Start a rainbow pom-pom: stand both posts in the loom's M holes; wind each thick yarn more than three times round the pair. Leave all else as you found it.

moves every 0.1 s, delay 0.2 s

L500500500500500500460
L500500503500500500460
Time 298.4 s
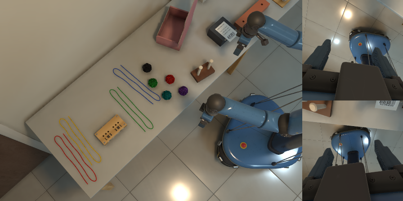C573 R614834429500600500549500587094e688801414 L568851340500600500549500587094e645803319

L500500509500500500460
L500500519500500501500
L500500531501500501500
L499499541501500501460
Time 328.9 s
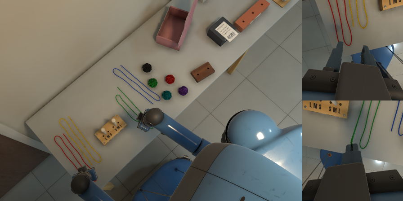C573 R489848332471595512538500593002e572804283 L428851273491596526594500534042e494804207

R495442499503482518500
R495443499503482520500
R495443498502483521500
R496444498500484522500
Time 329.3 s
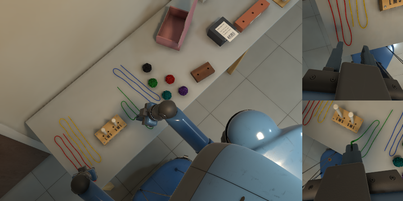C573 R487822332446584506511500599002e574803280 L428851273491596526594500534042e494804207

R496444498498485523500
R497442497496484522500
R498439497496483521500
R500436496495483519500
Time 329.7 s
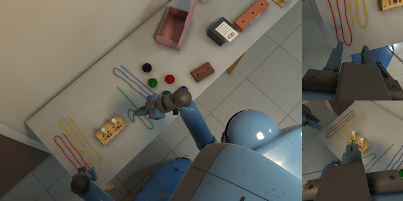C573 R485798330422561489486500599002e571804280 L428851273491596526594500534042e494804207

R501432495494484517500
R502431494494485515500
R504430493494486513500
R506430493494488511500
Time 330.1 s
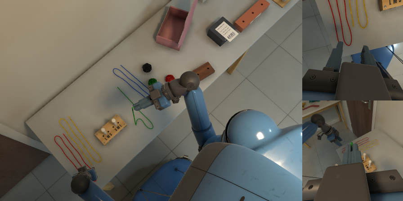C573 R485769328414537465463500593002e563803295 L428851273491596526594500534042e494804207

R507431492494489510500
R507431491494489509500
R507430491494490508500
R507431492494493507500
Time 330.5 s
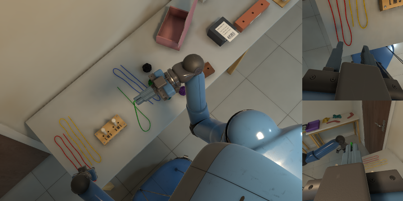C573 R488738325417520448447500585002e554798317 L428851273491596526594500534042e494804207

R506431492495495506500
R505431492497497504500
R503431492498499503500
R498432492498500502500
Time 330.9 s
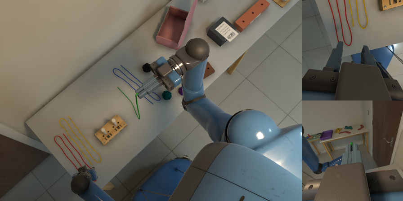C573 R491708321421509439439500579002e545784339 L428851273491596526594500534042e494804207

R493433493498500502500
R483435496498500502500
R471440499497500502500
R456455504497500502500
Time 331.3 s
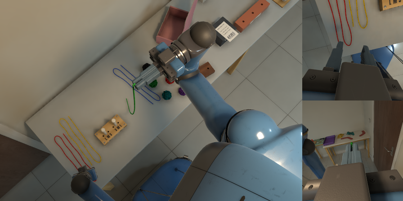C573 R490679318421506438438499579002e535759358 L428851273491596526594500534042e494804207

R444471508498500502500
R438485506498500502500
R438495501
R441502496
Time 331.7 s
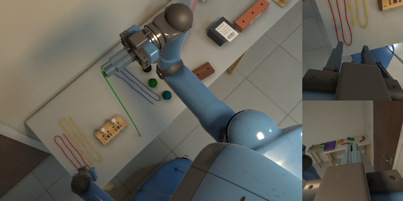C573 R469663320422502437437500578002e518742357 L428851273491596526594500534042e494804207

R446507496
R453518506499501501500
R462530519
R481536532
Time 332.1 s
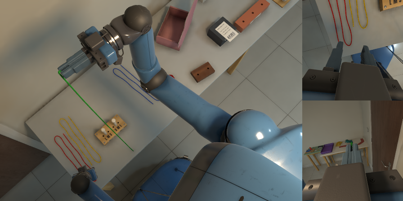C573 R444665319422501437437500578002e504741345 L428851273491596526594500534042e494804207

R502535540
R521523545
R533510546499500501500
R539509542
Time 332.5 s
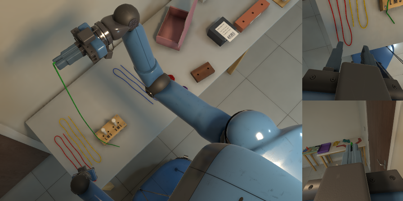C573 R439680333422500438438500578002e508751344 L428851273491596526594500534042e494804207

R542515534
R543526521
R541535506
R534538485
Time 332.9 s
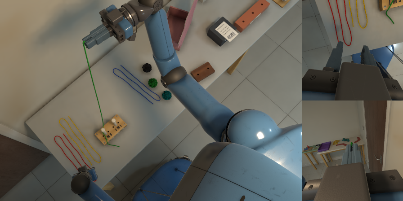C573 R457686351422499438438500578002e522755354 L428851273491596526594500534042e494804207

R524537466
R510528452
R496518443
R482511441
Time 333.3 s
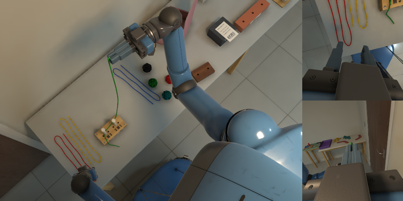C573 R471702343421499438438500579002e534772348 L428851273491596526594500534042e494804207

R472507445
R464503452
R458501458
R453503464
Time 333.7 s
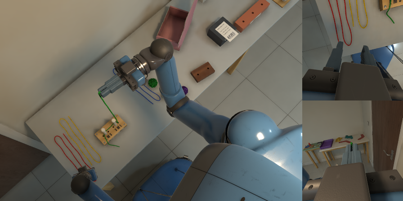C573 R461707318422499438438500578002e529781333 L428851273491596526594500534042e494804207

R451506471500501500500
R460507482
R473507492
R487505498
